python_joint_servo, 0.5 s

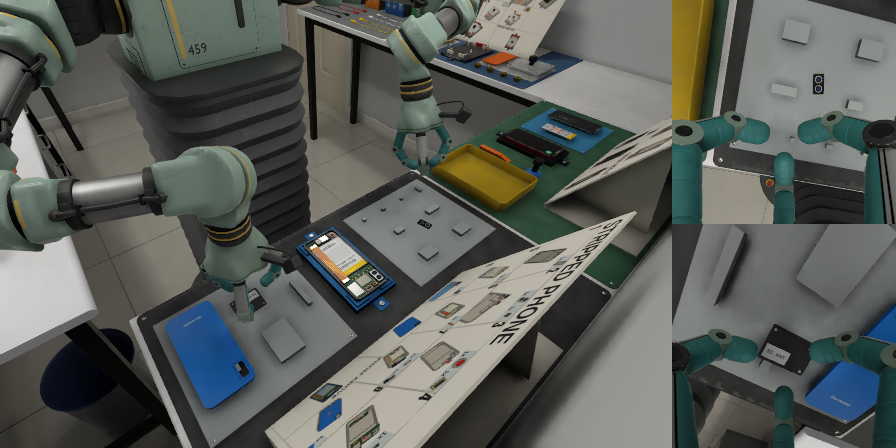R joints 69 39 -84 111 -142 107 -56, 444 -172 27, 0 0 -100, 4 -100 0, 48, tips 0 -32 132, 27 16 132, -28 16 132. L joints 80 57 -93 132 -151 99 0, 438 253 90, 32 3 -95, 65 -74 19, 27, tips 0 21 133, 19 -11 132, -18 -10 133. Torso joints 417. Base. Camera 793 -271 517, -56 45 -70, 62 78 1
right.servo_j([1.205, 0.689, -1.472, 1.939, -2.483, 1.872, -0.971])
right.gripper.move(0.048)
right.move_thumb(0.000, -0.032, 0.132)
right.move_index(0.027, 0.016, 0.132)
right.move_middle(-0.028, 0.016, 0.132)
left.servo_j([1.390, 0.994, -1.618, 2.300, -2.635, 1.733, -0.005])
left.gripper.move(0.027)
left.move_thumb(0.000, 0.021, 0.133)
left.move_index(0.019, -0.011, 0.132)
left.move_middle(-0.018, -0.010, 0.133)
torso.move(0.417)
base.move(0.000, 0.000, 0.000)

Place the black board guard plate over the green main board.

right.servo_j([1.126, 0.743, -1.430, 2.050, -2.584, 1.758, -0.870])
right.move_thumb(0.000, -0.032, 0.133)
right.move_index(0.028, 0.016, 0.132)
right.move_middle(-0.028, 0.016, 0.133)
left.move_thumb(0.000, 0.022, 0.132)
left.move_index(0.018, -0.011, 0.132)
left.move_middle(-0.018, -0.010, 0.132)
